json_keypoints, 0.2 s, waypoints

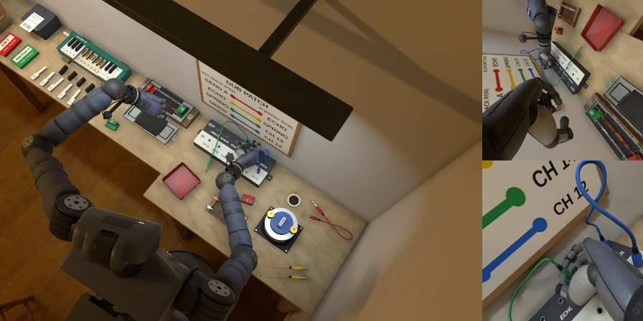R 682 5 89, 75 55 -37, 58 -81 -4, 1, tips 15 35 106, 19 57 107, 7 46 63, -10 44 56, -22 42 51. L 571 334 238, 57 12 -81, 10 97 22, 13, tips 17 -27 107, 17 -67 107, 6 -44 74, -10 -40 66, -21 -39 59. Base. Camera 53 -301 1647, 32 17 -93, 51 -86 2
{"right": {"points": [592.6, -60.9, 133.2, 676.2, 13.8, 89.2, 688.4, -3.4, 88.3], "thumb": [15.4, 35.2, 105.6], "index": [18.5, 57.2, 107.1], "middle": [6.6, 45.5, 62.9], "ring": [-9.9, 43.6, 55.7], "little": [-21.8, 42.4, 50.9]}, "left": {"points": [502.2, 318.6, 335.3, 572.5, 349.5, 241.6, 569.1, 317.7, 234.3], "thumb": [16.8, -27.3, 106.5], "index": [17.3, -66.7, 107.5], "middle": [6.4, -43.7, 73.9], "ring": [-9.8, -40.1, 65.8], "little": [-21.3, -38.5, 59.3]}, "base": [0.0, 0.0, 0.000]}

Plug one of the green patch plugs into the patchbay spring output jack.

{"right": {"points": [593.0, -60.9, 132.3, 677.0, 13.3, 88.3, 688.5, -2.9, 87.4], "thumb": [17.4, 46.3, 99.6], "index": [20.5, 47.2, 101.1], "middle": [6.7, 45.5, 63.0], "ring": [-10.0, 43.7, 55.5], "little": [-22.0, 42.3, 51.2]}, "left": {"points": [502.7, 318.6, 335.3, 572.9, 349.4, 241.6, 569.5, 317.6, 234.3], "thumb": [17.0, -27.4, 106.6], "index": [17.3, -66.6, 107.5], "middle": [6.4, -43.3, 73.4], "ring": [-9.9, -40.0, 65.5], "little": [-21.0, -38.5, 59.4]}}
